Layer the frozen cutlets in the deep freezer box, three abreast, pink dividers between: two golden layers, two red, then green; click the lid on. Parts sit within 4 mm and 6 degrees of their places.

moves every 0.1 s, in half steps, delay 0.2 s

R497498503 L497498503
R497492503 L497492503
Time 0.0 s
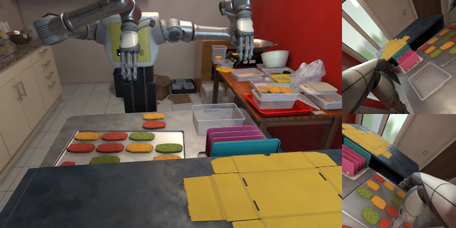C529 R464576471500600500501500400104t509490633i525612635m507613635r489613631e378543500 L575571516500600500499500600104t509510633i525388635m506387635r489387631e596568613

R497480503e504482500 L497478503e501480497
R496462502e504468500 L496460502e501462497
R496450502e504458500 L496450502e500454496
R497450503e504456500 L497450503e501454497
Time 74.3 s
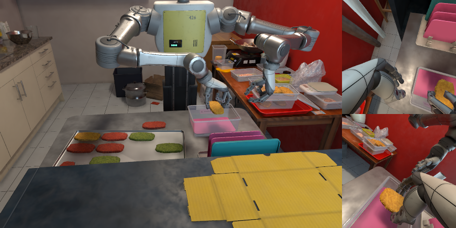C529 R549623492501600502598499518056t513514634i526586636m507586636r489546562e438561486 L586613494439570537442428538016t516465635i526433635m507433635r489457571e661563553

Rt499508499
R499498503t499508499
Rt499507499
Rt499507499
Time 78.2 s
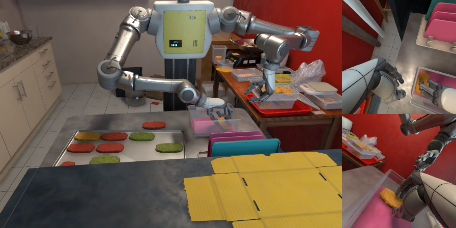C529 R558643492534594503593466510030t515528633i525575635m507574634r489544568e431589498 L586613494439570537442428538016t516465635i526433635m507433635r489457571e661563553

Rr500500503
Rt500499500i500501500
R497500503
hold
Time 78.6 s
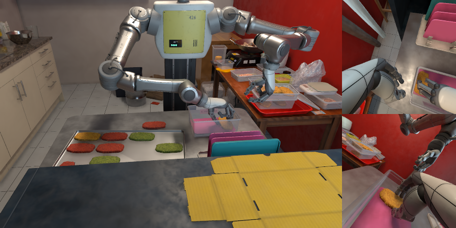C529 R559643492534594503593466510036t514524634i526577635m507577635r489543571e433589498 L586613494439570537442428538016t516465635i526433635m507433635r489457571e661563553

R495496503t500498500i500501500m500501500 L497498499
R483482501499500503500t499494500i500505500m500505500 L501498484495504503500
R471466500498500505500t499491500i500508500m500508500 L506498466487508506500
R471458498499500516500t498490500i500510500m500510500 L511498447479510507500
R475456498497500528500t499491500i500509500m500510500 L513498432473512508500
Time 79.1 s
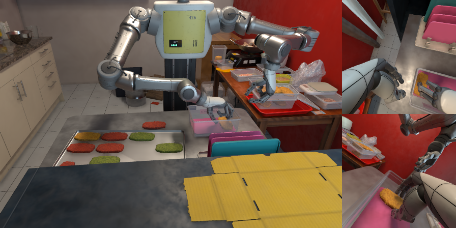C529 R558642492533594503594467510040t514522634i526579635m507579635r489543571e431589498 L586613492439570537443428540016t516465635i526433635m507433635r489457571e661563553

R479454498496500535500i500506500m500506500 L514500421467514511500
R476454496495502537500 L517500417466514511500
R455460483497510532500e499420474 L516500420465514510500
R427466470499522522500e464440493 L513500423464514508500
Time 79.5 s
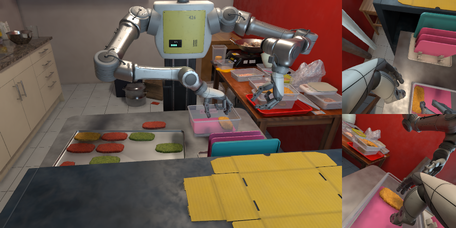C529 R551632491514599501599486510064t512511634i526591635m507591635r489543571e432577492 L590613476437572530453434559016t516465635i526433635m507433635r489457571e660566552

R406476458501530511500 L507502429461512507500
R399484452499534503500 L503502435461510507500
R399488452500534500500 L503504444462508504500
R400488451500534500500 L503508450461508502500
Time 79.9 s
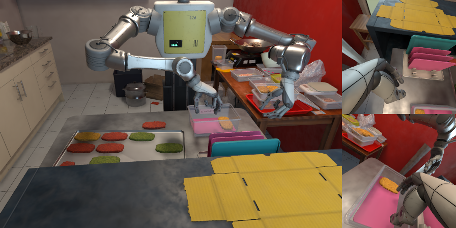C529 R535626484500600499600500494064t512510634i526591635m507591635r489543571e425565491 L593614460435574518464449578016t516465635i526433635m507433635r489457571e658572551

R402490450500536500500 L501508455459506501500
R401492449500536500500 L498510461459504501500
R401496447498536501500 L494510468461502501500
R403498443498536501500 L489512472460502499500
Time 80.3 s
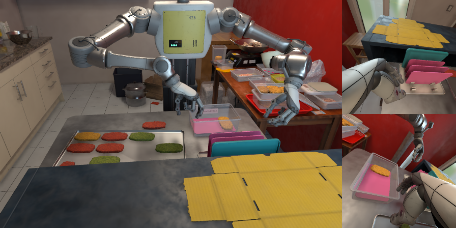C529 R515624473501600499595499469065t512510634i526591635m507591635r489543571e406564499 L593616448434575502470471591016t516465635i526433635m507433635r489457571e656579553

R405500438500536500500 L489512472460502499500
R408504435500536500500e460488532 L490512474460500499500
R412506433498536501500e467492529 L491514476464500499500
R414508432498534501500e474500525 L489516481469502499500
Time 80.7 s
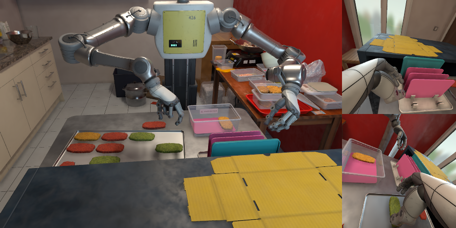C529 R495624461501600499584499445065t512510634i526591635m507591635r489543571e393562508 L592618441434573482472498596016t516465635i526433635m507433635r489457571e653589556

R415510431498534501500e481502520 L484518485476502500500
R413512430497536499500e485502516 L478522490485500500500
R415512431497536499500 L482516495
R415512431498536501500 L488510499
